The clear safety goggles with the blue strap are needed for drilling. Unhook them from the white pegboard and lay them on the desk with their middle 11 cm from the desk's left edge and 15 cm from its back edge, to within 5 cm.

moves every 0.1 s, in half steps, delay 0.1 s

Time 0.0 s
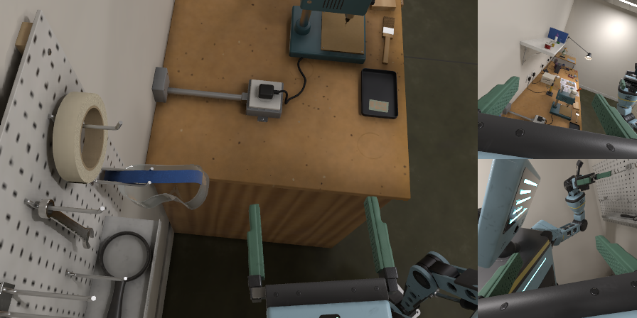C568 R612626347460508409410515541110e666692391 L523614284496506600599491504110e521685210

hold
E504490
E514469
E525446
E530436
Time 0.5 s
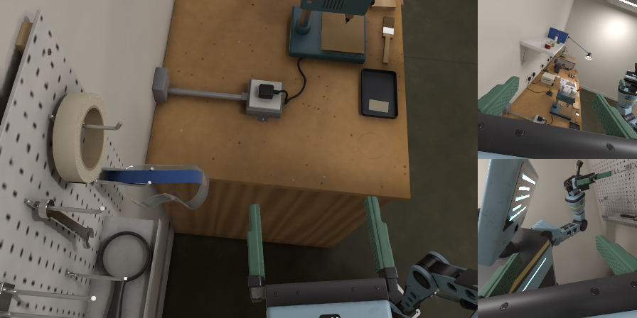C568 R612626347460508409410515541110e666692391 L523614284496506600599491504110e521685210

E524449
hold
hold
hold
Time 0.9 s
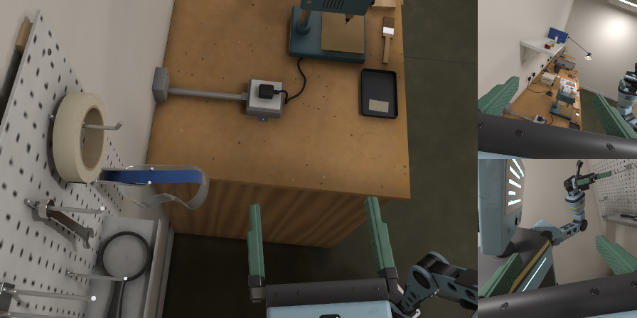C568 R612626347460508409410515541110e666692391 L523614284496506600599491504110e521685210

hold
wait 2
L494520516487496505500
L489542530471490509496
L487550536466488511500
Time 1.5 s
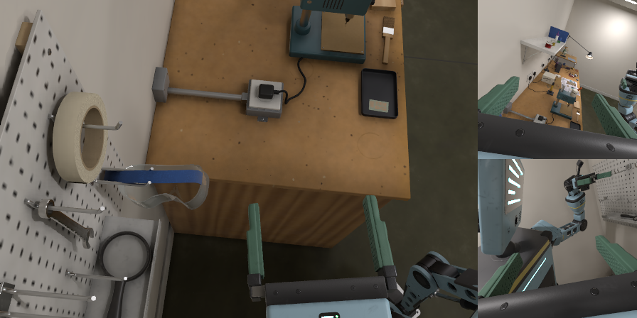C568 R612626347460508409410515541110e666692391 L523616285495510599600492506110e521684209

L486550534466488513500
L486550533468488512500e507448471
L485550531468488510497e499458494
L485550531468488510500e486472528
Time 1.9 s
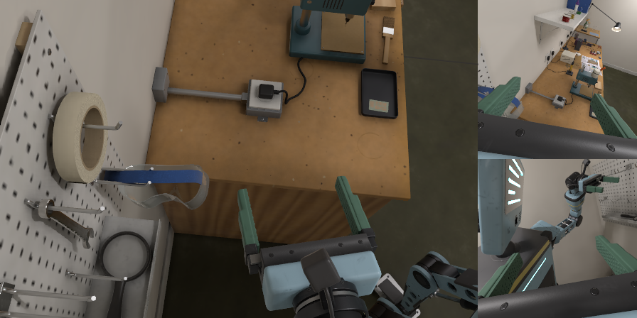C568 R612626347460508409410515541110e666692391 L520625292486531594599502514106e523673201

L486550533468488512500e479486549
L486550534466488513500
L486548533466488511497
L485546531468488510500
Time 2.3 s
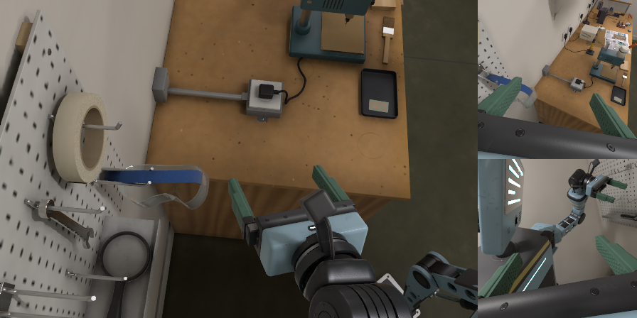C568 R612626347460508409410515541110e666692391 L516637300473553580596517522103e519669210

L485548531468488512500
L487548530466488513500e489486556
L487546530466488511496e493476547
L486544528466488511500e495474547
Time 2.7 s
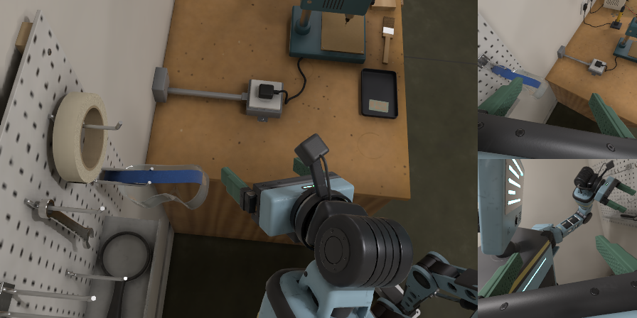C568 R612626347460508409410515541110e666692391 L513647307461568562592530525100e515667224

L486544528468488512500e497476546
L486546528468488512500e499476546
L486542528468490510497e502472547
L486542528466490511500e503474551
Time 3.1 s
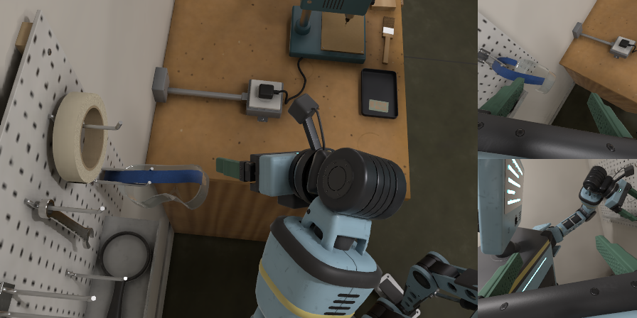C568 R612626347460508409410515541110e666691391 L510657313450577539587544524096e515661234

L486542528466488513500e505474552
L486542528468488512500e508466549
L486540528468488512496e512456548
L488542528468488510500e515458552
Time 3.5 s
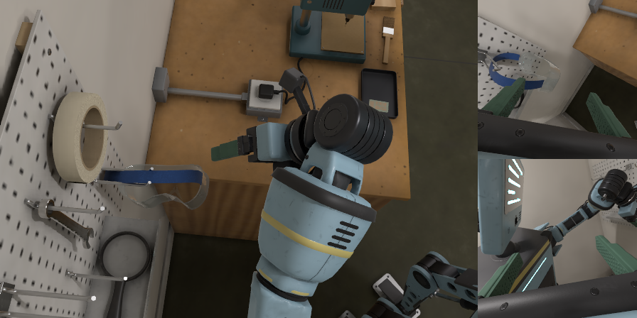C568 R612626347460508409410515541110e666691391 L507666319441579514580557518093e516655245

L488538528468488510500e521456559
L488538528468490512500e524462562
L489540530468490512497e527470567
L489540530468488510500e531480575
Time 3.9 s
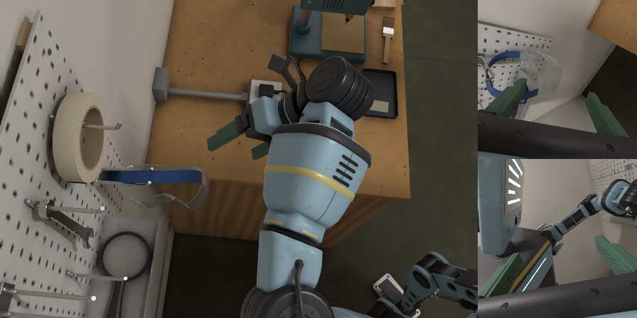C568 R612626347460508409410515541110e666691391 L504675325434575489574567510089e520646257

L489536530468488510500e536486578
L488536528468490512500e540490578
L490532527470490512500e543496574
L494520516481494507500
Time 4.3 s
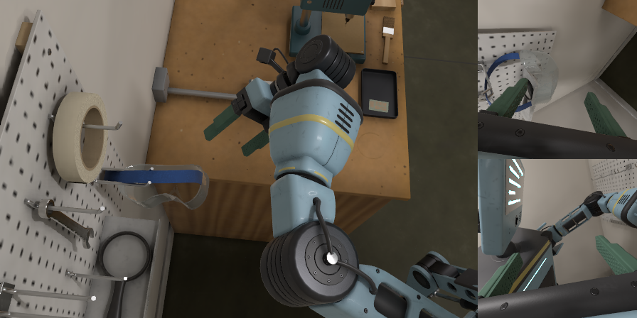C568 R612626347460508409410515541110e666691391 L501683332431563466568574498086e528642274

L498506507495498503497
L500502498500500500497
hold
hold
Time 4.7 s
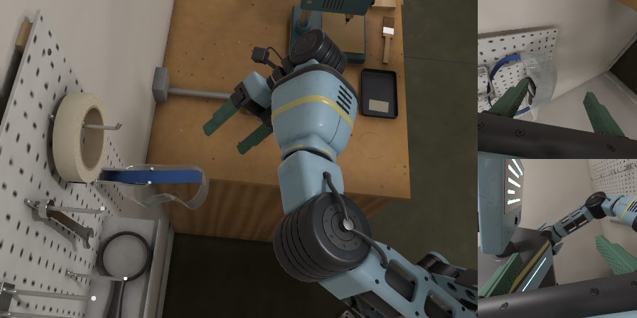C568 R612626347460508409410515541110e666692391 L501686334430558458565575494083e531643281

L500500502
hold
hold
L478512479498498500500e495490487
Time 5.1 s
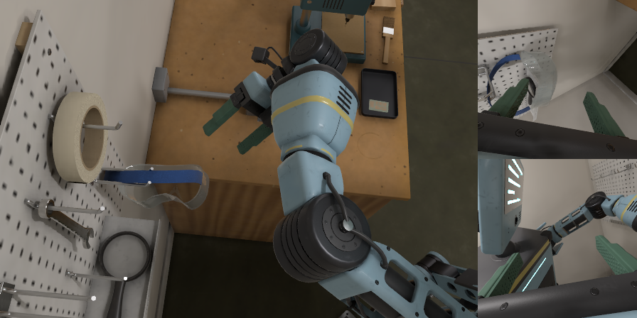C568 R612626347460508409410515541110e666692391 L501686334430558459566575494083e531643280

L457524459496496501500e492480477
L448528451494494501500e489486474
L451524455496494501500e485500473
L459530459496494499500e482514476
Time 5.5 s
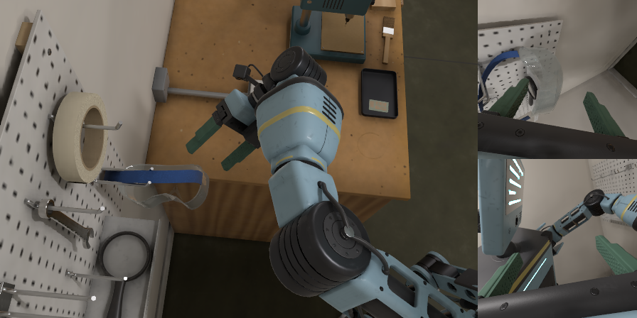C568 R612626347460508409410515541110e666691391 L492691326431556454565576494083e530640277

L462522464496494499495e487508481
L467528467e486514485
L471514474498498500490
L478514479
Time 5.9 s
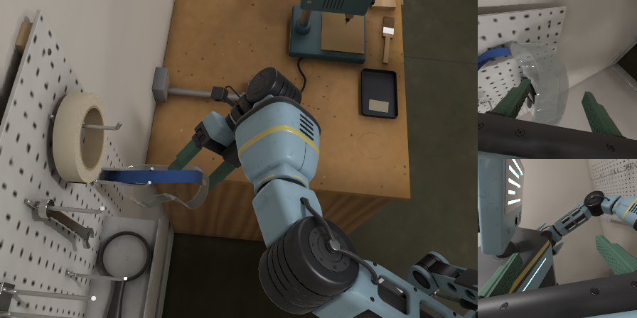C568 R612626347460508409410515541110e666692391 L484696318433555451566575494071e526643272

L482514484
L489508490
hold
hold
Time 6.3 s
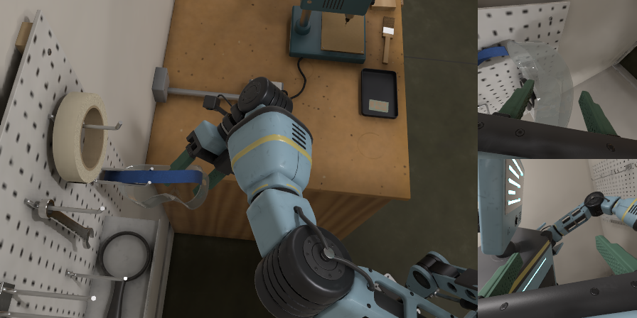C568 R613626347460508409410515541110e666692391 L481697315432554450565575494068e525644269

L498504499500500500460
L500504500500500500460
L502508500499500496460
L504516499499500494460
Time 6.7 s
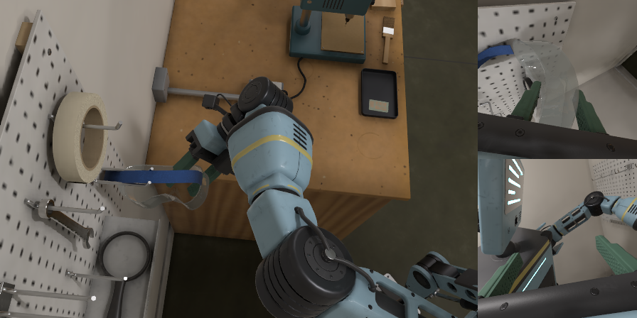C568 R613626347460508409410515541110e666691391 L480696315431553451563577494045e525643269

L506520499499500494490
L506520500500500492490
L506518500500500492490
hold
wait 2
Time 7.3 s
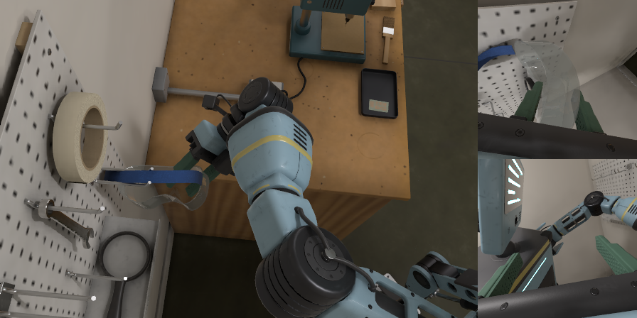C568 R612626347460508409410515541110e666692391 L480696315431552450563578493044e525643269

hold
L508508498499500494500
L509496496497500495500
L513492493494500493500
L516490490494500491500
L518488489493500489500
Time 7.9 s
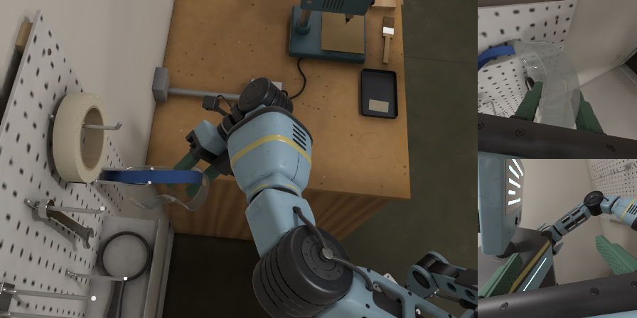C568 R612626347460508409410516541110e666692391 L480696315430551450563577492044e525643269

L520488489
L520488489496498491500
hold
L520488489
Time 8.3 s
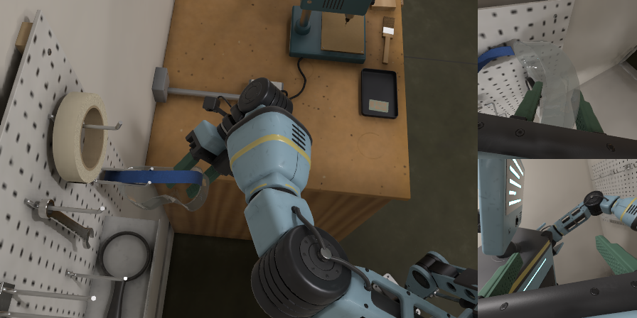C568 R611626348460508409410516541110e666691391 L480696314431551449564576490044e525643269

hold
L520488489496498493500
hold
L520488489
hold
L520488489496498493500
hold
L520488489
hold
L520488489496498493500
hold
L520488489
hold
L520488489496498493500
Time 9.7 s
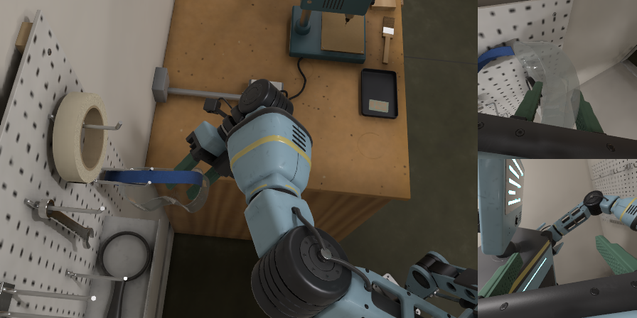C568 R611626348460508409410516541110e666691391 L480696314431551449564576488044e525642268

hold
L520488489
hold
L520488489496498493500
hold
L520488489
hold
L520488489496496493500
L520488489
L520488489
L519488487496496493500
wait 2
L520488489496496493500
hold
L519488487496496493500
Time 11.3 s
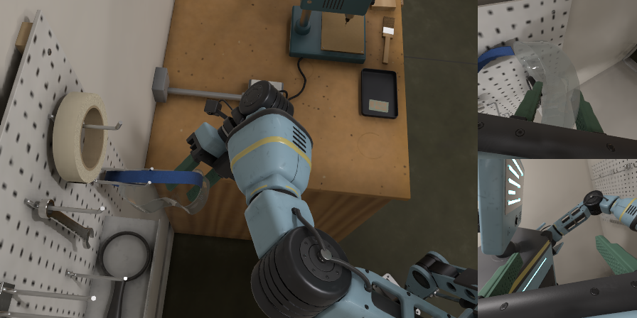C568 R611626348460508409410516541110e666692391 L481696313430550448564575486044e525642268

hold
L519488487496496493500
hold
L519488487496496493500
hold
L519488487496496493500
hold
L520488489496496493500
hold
L520488489
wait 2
L520488489497496495500
L519486487495496497500
hold
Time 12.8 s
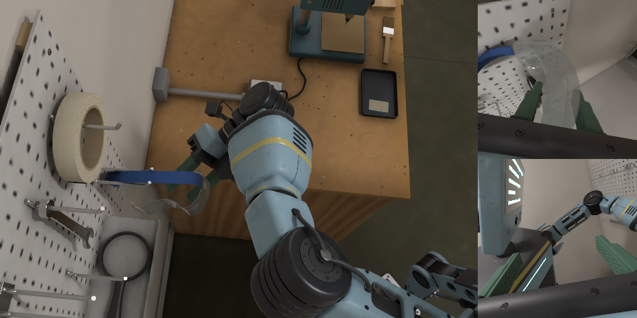C568 R611626348460508409410516541110e666692391 L481696312430549448564575484044e525642268

L519486487
L519486487495496497500
hold
L519486487
L519486487495496497500
hold
L519486487
L519486487495496495500
hold
L519486487
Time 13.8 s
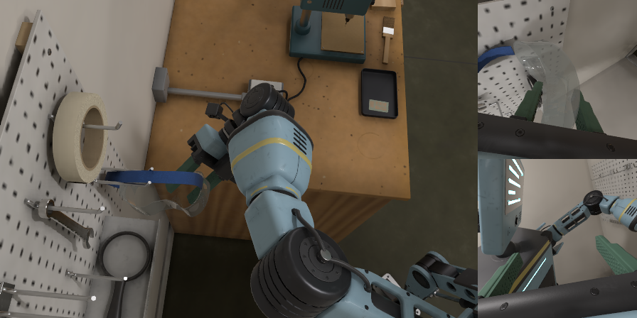C568 R611626348460508409410516541110e666692391 L481696312430548447564575483044e525642268

L518486489497494497500
hold
L509488510
hold
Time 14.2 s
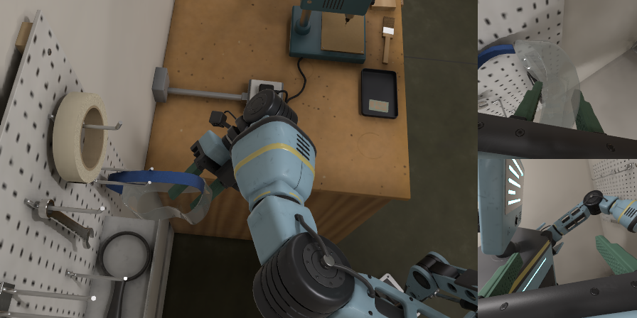C568 R612626346460508409410515541110e666692391 L482695308430546445565572477044e524642267

hold
hold
L519484512502496493500
L529480509497500486500
L531480509497502486500
